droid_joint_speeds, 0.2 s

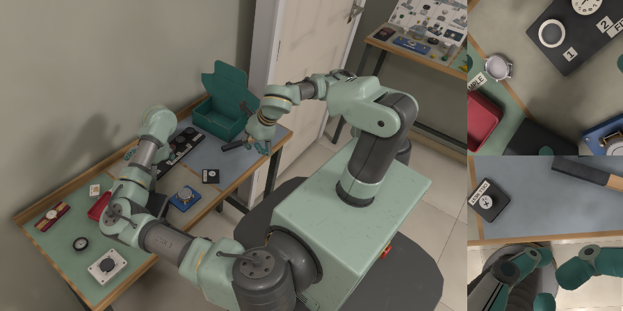R joints 76 48 -72 136 -152 123 -20, 424 -193 128, 30 3 -95, -47 -86 -17, 9, tips 0 0 147, 17 9 109, -17 9 108. L joints 68 14 -62 84 97 -131 -170, 603 75 79, 26 7 -96, -5 -100 -9, 142, tips 0 82 147, 71 -41 147, -69 -38 148. Torso joints 379. Base. Camera -68 442 918, 46 -52 -72, -71 -70 5

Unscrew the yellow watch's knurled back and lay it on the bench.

[0.00, 0.00, 0.00, 0.00, 0.00, 0.00, 0.00, 0.93, 0.000, 0.000, 0.000, 0.000, 0.000, 0.000, 0.000, 0.000, 0.000, -0.01, 0.06, 0.00, 0.07, 0.02, -0.01, 0.02, 0.00, 0.000, 0.000, 0.000, 0.000, 0.000, 0.000, -0.005, -0.005, -0.001, 0.000, 0.000, 0.000, 0.00]
